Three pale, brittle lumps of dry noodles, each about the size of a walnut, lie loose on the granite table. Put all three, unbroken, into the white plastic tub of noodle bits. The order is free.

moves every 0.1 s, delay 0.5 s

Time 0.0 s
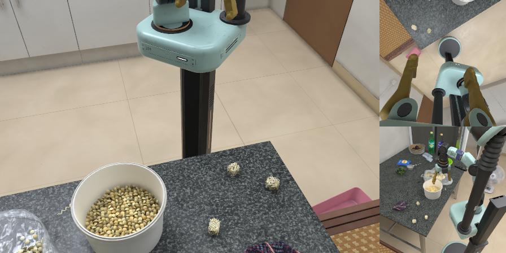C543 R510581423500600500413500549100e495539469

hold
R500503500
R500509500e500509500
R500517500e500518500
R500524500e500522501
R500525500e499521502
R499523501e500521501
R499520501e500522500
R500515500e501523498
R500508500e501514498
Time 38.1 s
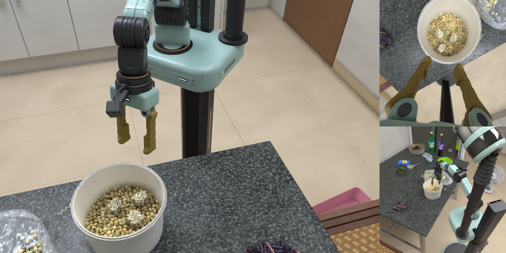C543 R475633379496598480415507552050e484574442

hold
hold
hold
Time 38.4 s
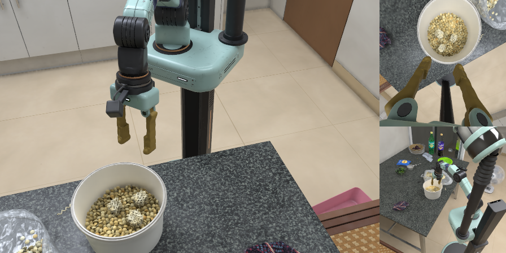C543 R475633379496598480415507552050e484574442

done
